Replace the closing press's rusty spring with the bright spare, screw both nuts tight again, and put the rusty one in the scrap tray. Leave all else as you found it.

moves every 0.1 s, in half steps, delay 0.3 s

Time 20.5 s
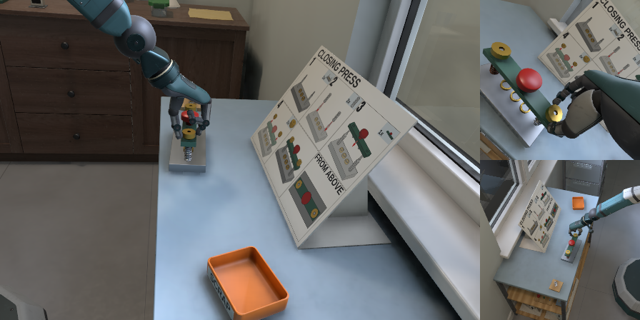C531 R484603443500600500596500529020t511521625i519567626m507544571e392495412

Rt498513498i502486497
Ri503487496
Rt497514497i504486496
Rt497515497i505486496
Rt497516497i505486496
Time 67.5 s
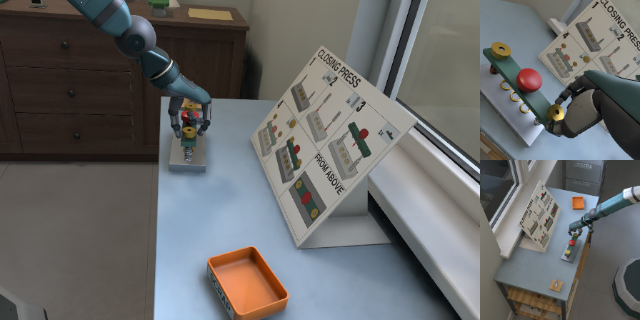C531 R484603443500600500596500529019t514523625i516570625m507544574e392495412

hold
Ri500494500
Rt500507499i500497499m499500499
R500498500t501512498i501494498m500500497
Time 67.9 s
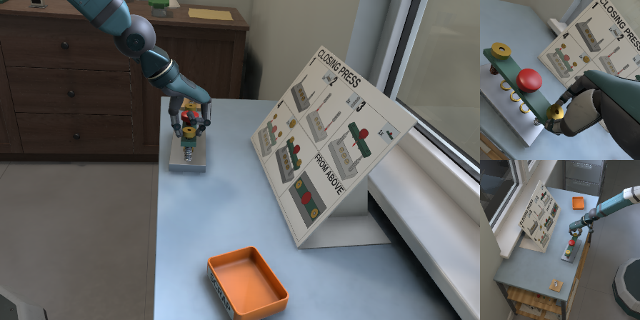C531 R484603443500600500596500529016t515523625i515565626m507544575e392495412

R500494500t501515497i501491497
R500488500t501513497m500500497
R500484500i502490497m500500497
Rm500500497
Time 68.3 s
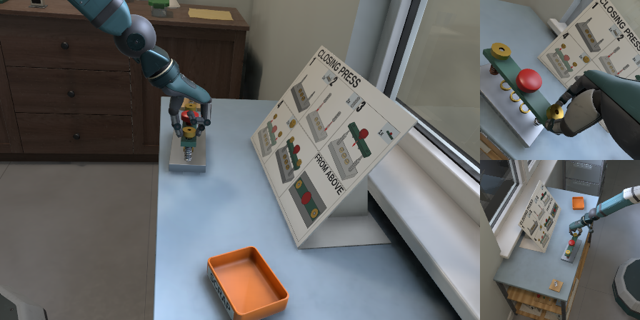C531 R484603443500600500596500529015t515524625i515564626m506544573e392495412

Rm500500497
hold
Rt501511498m500500497
R500498498
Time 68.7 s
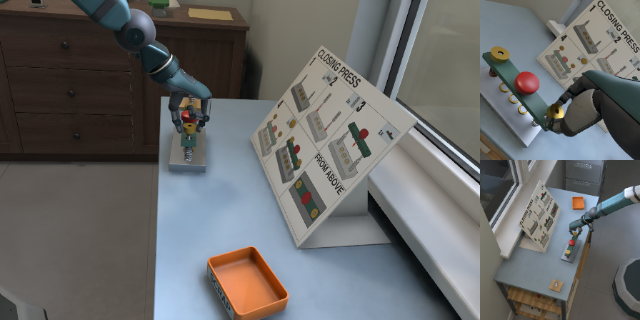C531 R484600443500600500596500529014t515525624i516564626m507544569e390494411

R500490494
R500486485500502500500m500500497
R502488468500506500500
R504498451500510500500
R505512437500512500500m500501498
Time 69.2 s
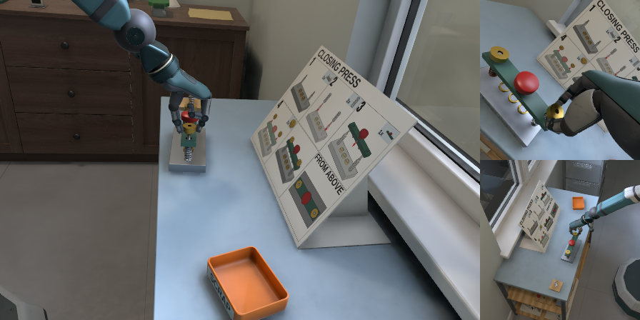C531 R484600443500600500596500529014t515525625i516564626m507544566e390494411

R504530435500514500500
R502558452
R502582475500504500500
R502584491
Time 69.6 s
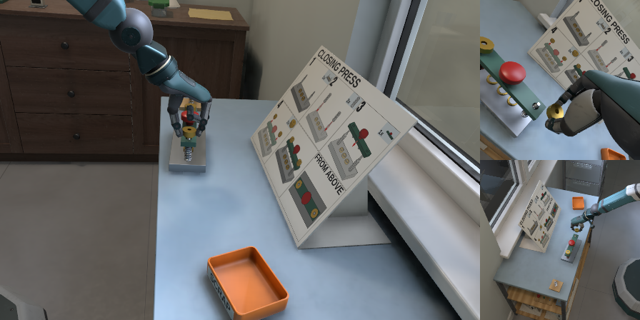C531 R485599434500600500597500523014t515525625i516564626m507545564e389493408

R501572496
R500556498500500500500
R500542500
R500526500
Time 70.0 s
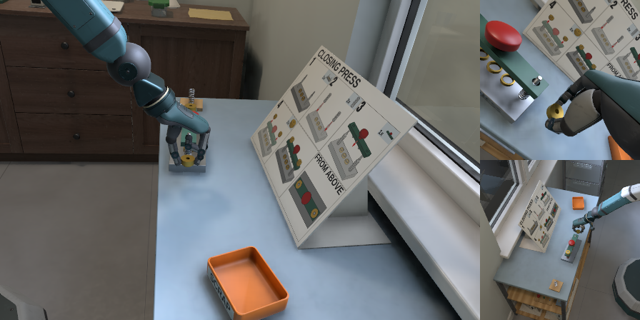C531 R486614428500600500598500518015t515525625i516564626m507545563e397498408

R500514500
hold
hold
Rt501508498i500493498
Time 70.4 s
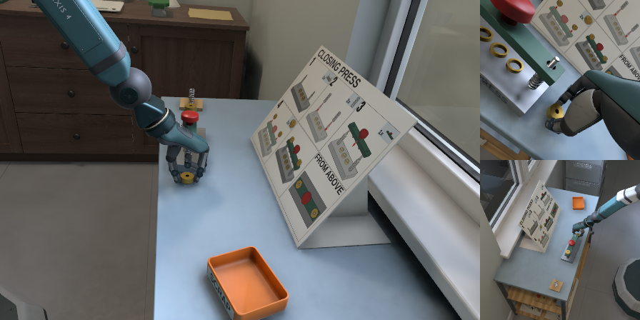C531 R486623428500600500598500518015t515525625i516564626m507545563e402503408

R500504498t500502500i500498500
R500502498t500499500i500501500
R500500498t500497500i500504500
R498488500t500495500i500507500m500500501
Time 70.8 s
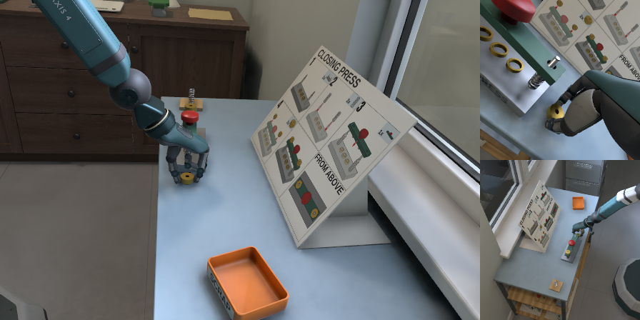C531 R486623428500600500598500518015t515525625i515564626m507545562e402503409

R500474500t500490499i500514499m500500502
R500452500t501494500i500510500m500499506
R500436500t501498500i500505500
R499418504m500500506
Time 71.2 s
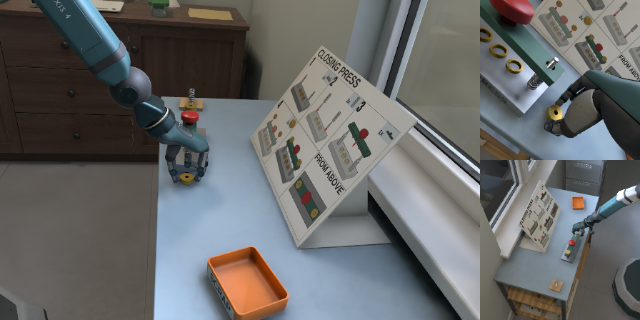C531 R485622428500600500598500518021t514521625i515569626m507545563e402502408

R499406511500498500500t500502500m500500506
R498406532500494500500
R497416554500490500500m500499504
R495442578500484500500
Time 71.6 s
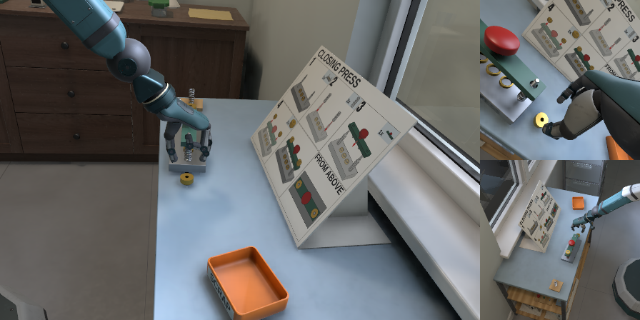C531 R485607428500600500598500518029t515517625i515576626m507545570e395497407

R493466595500482500500
R491488605500480502500
R492498609500480502500
R490502610500480500500
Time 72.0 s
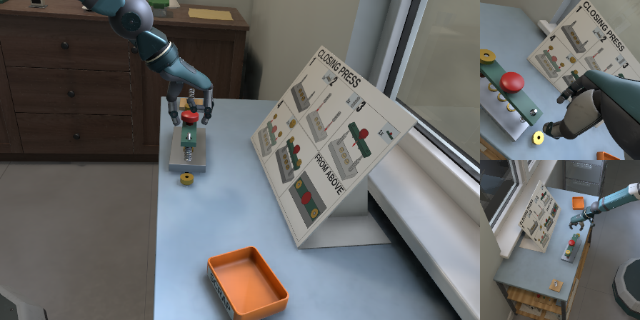C531 R485592440501600500596499527027t515517625i515576626m507544574e387491409

R490502608502482500500
R491502595502484500500
R492502582500486500500
R493502564500490500500
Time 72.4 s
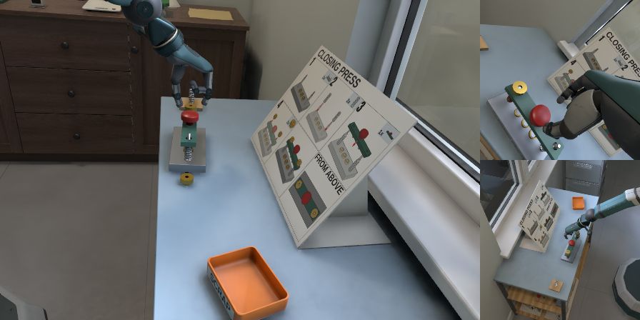C531 R483592462500600500591500540027t515517625i515576626m507544574e388494416

R495502547502494500500
R496500526502496500500
hold
hold
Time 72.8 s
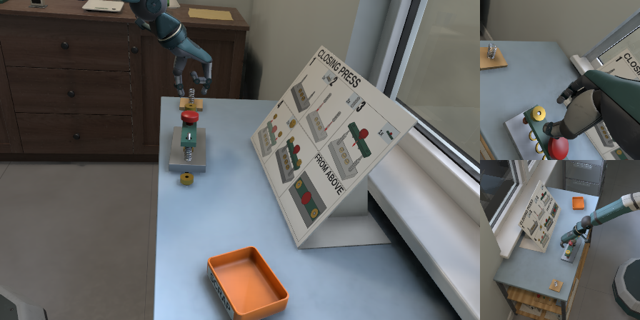C531 R482592477500600500588501548027t515517625i515576626m507544574e390497422

hold
R500516500t500502500i500499500
R500534500500500500500t500501500
R500546500
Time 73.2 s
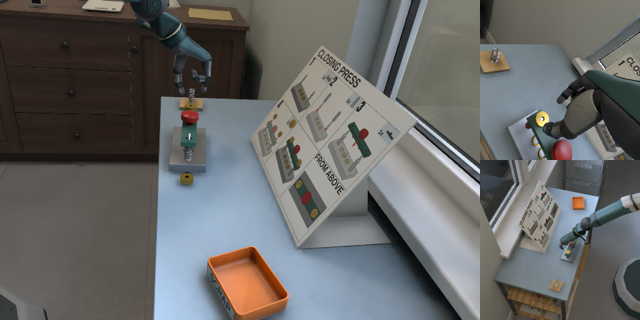C531 R481592479500600500587500549027t515517625i515576626m507544574e390498424

R500544500
R500536498
R500522500
hold
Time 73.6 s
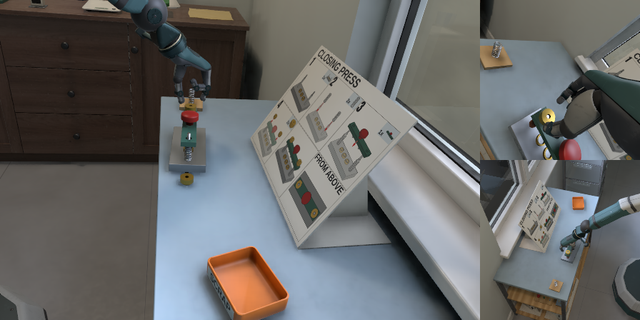C531 R481599479500600500587500549026t515518625i515575626m507544574e392500425

R500502500
hold
hold
Rt500505500i500495500
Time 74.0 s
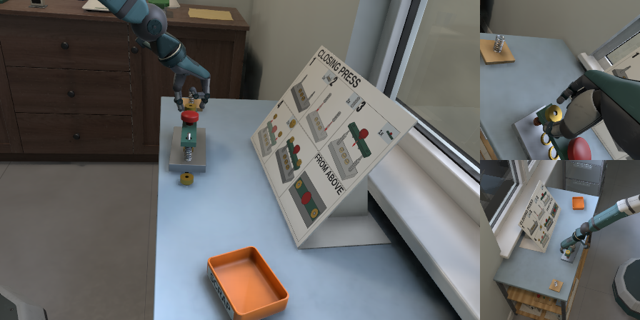C531 R481603479500600500587500549026t515518625i515575626m507544574e394501426

hold
Rt500505500i500495500
Rt500505500i500495500
Rt500499500i500495500
Rt500499500i500495500
Ri500494500
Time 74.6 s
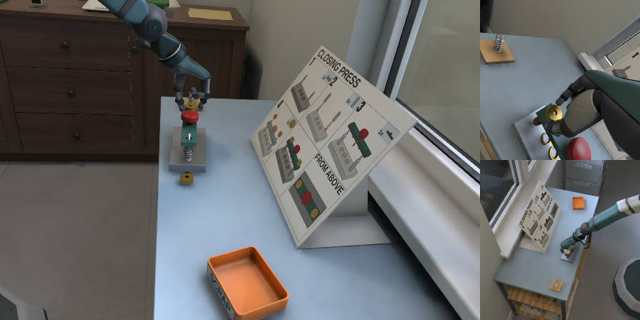C531 R481603479500600500587500549020t515522625i516571626m507544574e394501426

Ri500494500
Ri500494500
Rt500505499i500496499
Rt500510498i501493497m500500498
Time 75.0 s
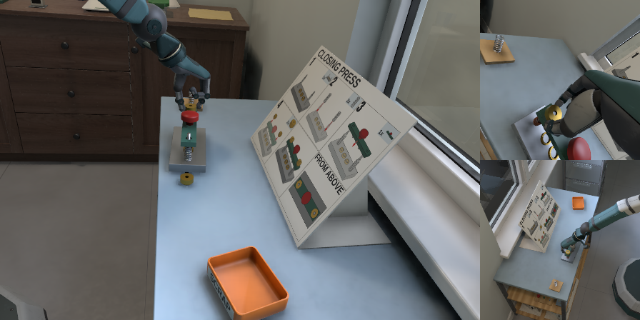C531 R481603479500600500587500549018t515521625i516565626m507544574e394501426

Rt501513497i502490496m500500497
hold
Ri502489497m500500497
Rt500511498m500500497
Rt500508499i501492498m500500497
Rt499505500i500495499m500500497
Rm500500497
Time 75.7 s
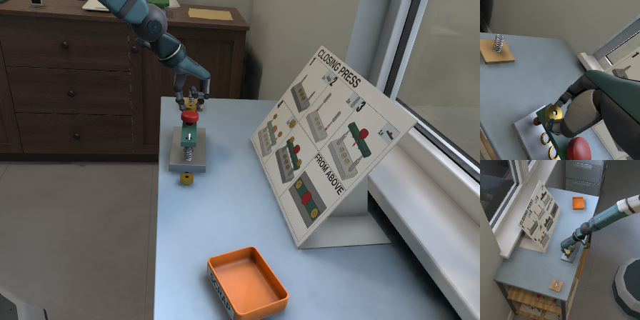C531 R481603479500600500587500549015t516523624i516563625m507544571e394501426

hold
Rt500506499
hold
hold
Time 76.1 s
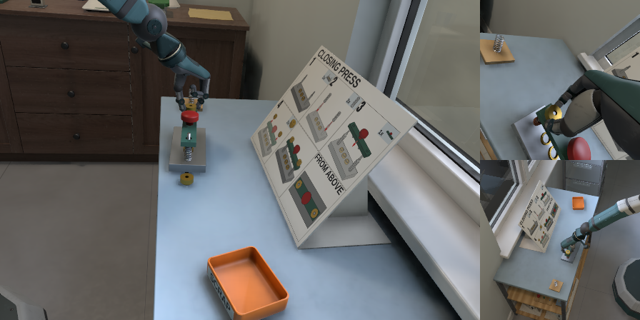C531 R481603479500600500587500549016t515523625i515563626m507544568e394501426

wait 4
Rm500500501
Rt500496500i500504500m500500502
Rt500495500i500505500m500500503
Rm500500503
Rm500500503
hold
Rt500501500i500499500m500500502
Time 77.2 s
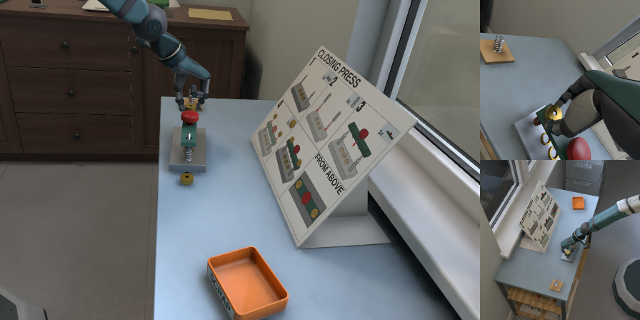C531 R481603479500600500587500549019t515520625i515566626m507544568e394501426

Rt500506499i500494499
Rt501512499i501488498m500500502
Rt501515498i502485497
Rt498513498i502487497
Rt497513498i503488497
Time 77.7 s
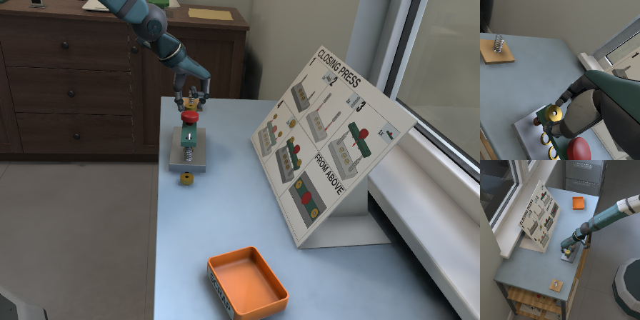C531 R481603479500600500587500549021t515520625i515567626m507544572e394501426

Rt496513498
Rt496514497i504487496
Rt496514497i504487496
Rt497515498i505486496
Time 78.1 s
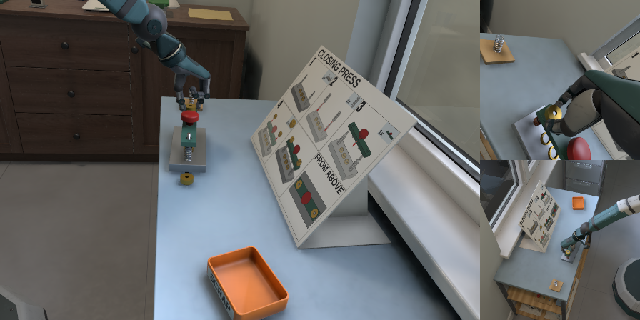C531 R481603479500600500587500549015t514523625i516563626m507544573e394501426

Rt497516498i503486496
Ri502486496
Rt501515498i499486496m500501501
Rt496501500i503499500
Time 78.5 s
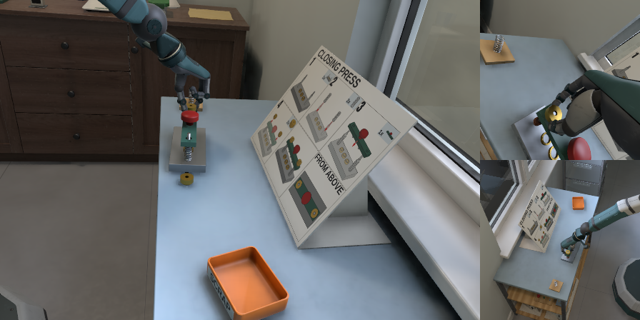C531 R481603479500600500587500549012t508525625i522561626m507544573e394501426

Rt495498500i504502500
Rt495496500i503503500
Rt500495500i499505500
Rt508493500i492507500
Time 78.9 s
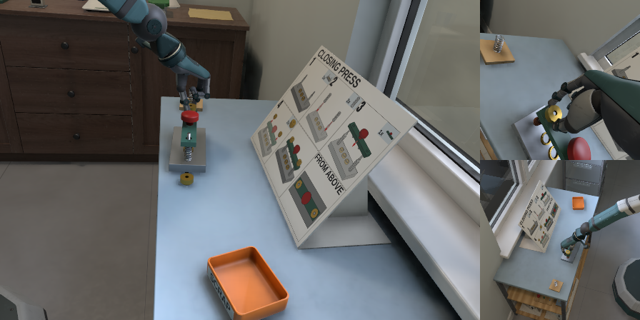C531 R481603479500600500587500549007t502529625i529558626m507544574e394501426

Rt515493500i487507500
Rt515494500i486505500
Rt510500500i491499500
Rt505508499i497492499
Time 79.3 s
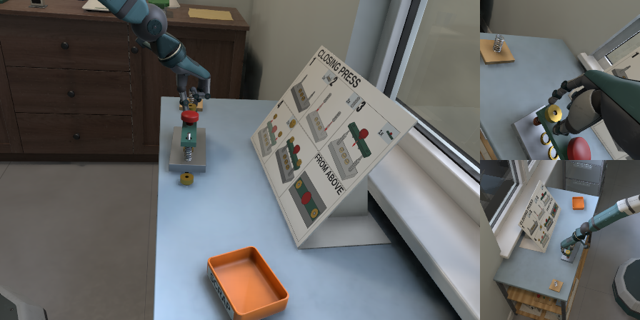C531 R481603479500600500587500549015t500524625i529563626m507545574e394501426

Rt502514498i501486497
Rt498514498i502486497
hold
Rt498513498i503488497
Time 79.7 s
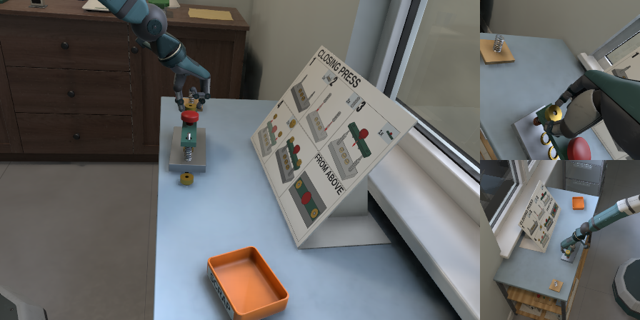C531 R481603479500600500587500549018t515521625i516565626m507545574e394501426

Rt497513498i504487496
Rt496514498i504487496
Rt496515498i504486496
Rt497516498i503486496
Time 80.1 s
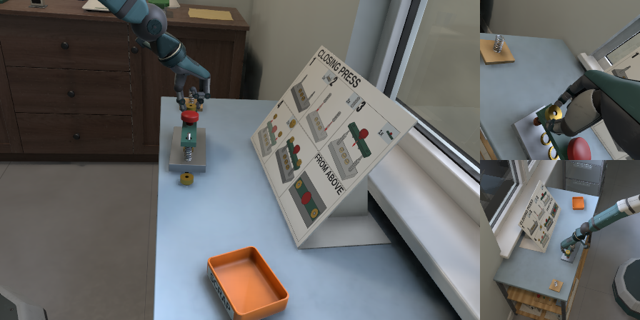C531 R481603479500600500587500549015t513524625i517563626m507545574e394501426

Rt498516498i502485496
Rt500516498i500485496
Rt496502500i503497500
Rt496498500i503501500
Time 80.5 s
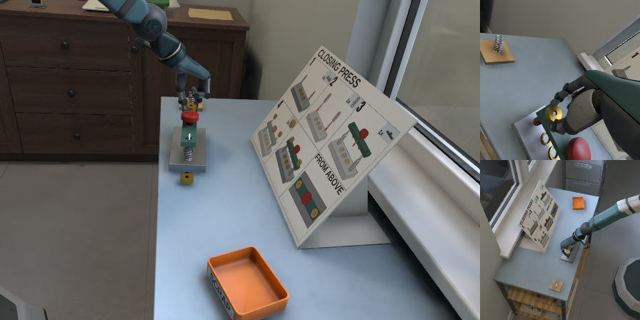C531 R481603479500600500587500549011t505526625i525561626m507545574e394501426

Rt496496500i503503500
Rt499496500i501504499
Rt505493500i495506500
Rt512492500i489507500
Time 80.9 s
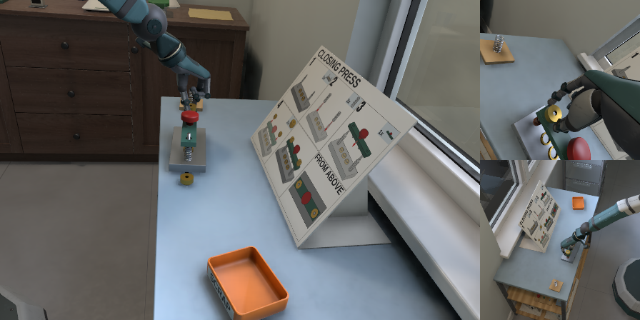C531 R481603479500600500587500549009t499528625i530559626m507545574e394501426

Rt515493500i485506500
Rt512498500i489501500
Rt507506499i495494499
Rt503513498i499487497
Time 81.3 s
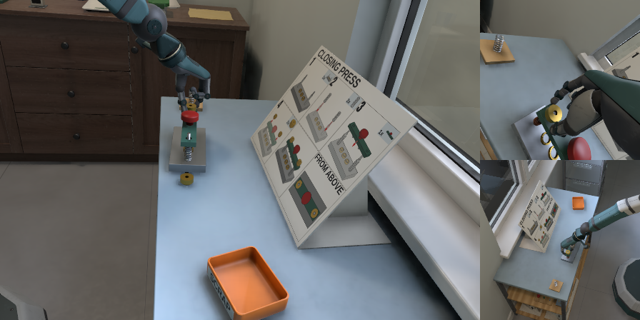C531 R481603479500600500587500549019t506521625i524566626m507545574e394501426

Rt501515498i501486497
Rt498512498i502488497
Rt497512498i503488497
Rt497513497i504488496
